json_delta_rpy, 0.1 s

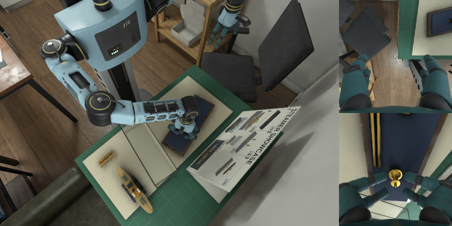R 527 -26 859, 4 -10 -99, 93 36 0, 28, tips 19 -22 109, 19 22 109, -19 22 109, -19 -22 109. L 378 366 1084, 0 0 -100, 0 -100 0, 112, tips 19 66 131, 19 -66 131, -19 -66 131, -19 66 131. Base. Camera 702 -278 1687, -32 30 -90, 69 72 0

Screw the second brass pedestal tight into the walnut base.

{"right": {"position": {"x": 2.5, "y": 3.0, "z": -0.2}, "rotation": {"roll": -0.1, "pitch": 0.1, "yaw": 12.2}}}
